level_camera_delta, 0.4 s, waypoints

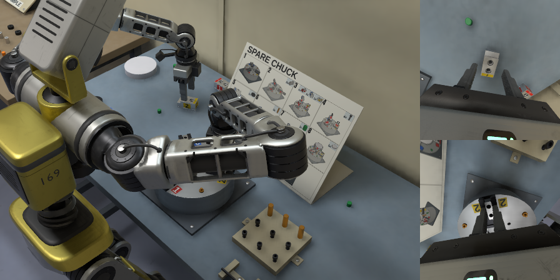R 31 921 903, 0 100 0, -27 0 -96, 14. L -81 969 1290, 0 100 0, 34 0 94, 56. Base. Camera 1032, 0 68 74, 100 1 0

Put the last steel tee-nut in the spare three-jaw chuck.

R498500500500500500512 L500500500 B500500500
